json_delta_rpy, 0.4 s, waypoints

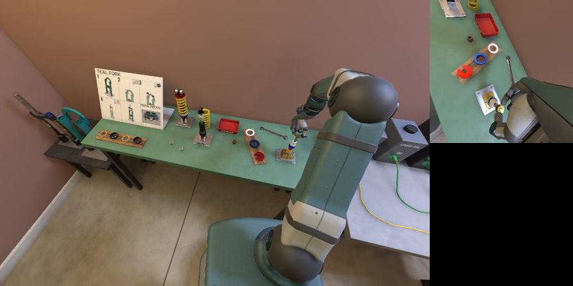R 532 -192 171, -58 -13 -80, 78 17 -60, 10, tips 17 29 107, 18 65 108, 6 44 74. Base. Camera 14 176 798, 60 3 -80, 4 -100 0

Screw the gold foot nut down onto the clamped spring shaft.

{"arm": {"position": {"x": 3.8, "y": -2.4, "z": -0.2}, "rotation": {"roll": -0.1, "pitch": 0.0, "yaw": 53.8}, "thumb": {"thumb_x": -0.1, "thumb_y": 0.1, "thumb_z": 0.0}, "index": {"index_x": -0.4, "index_y": -0.8, "index_z": -0.3}, "middle": {"middle_x": -0.1, "middle_y": -0.7, "middle_z": -0.7}}}
